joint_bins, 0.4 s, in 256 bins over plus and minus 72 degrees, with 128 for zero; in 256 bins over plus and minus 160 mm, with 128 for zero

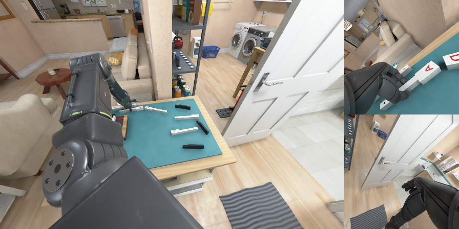R joints 162 31 -135 76 -54 76 -151, 518 -217 1412, 0 0 -100, 100 0 0, 81, tips 13 -10 103, 18 89 104, 3 90 105, -11 90 102, -24 88 86. L joints -62 119 -19 74 29 -8 146, 371 699 849, -1 -1 -100, -50 -87 1, 16, tips 12 -24 104, 18 -53 106, 3 -53 106, -10 -54 102, -24 -55 91. Torso joints 762. Base. Head 42 46. Camera 114 55 1433, 52 46 -72, 67 -74 0

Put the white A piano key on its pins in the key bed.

128 128 128 128 128 128 128 255 128 128 128 128 128 128 128 128 128 128 128 128 128 128 128 128 127 130 128 134 127 120 0 128 129 128 128 133 128 128 129 128 128 133 128 129 131 128 128 128 128 128 128 128
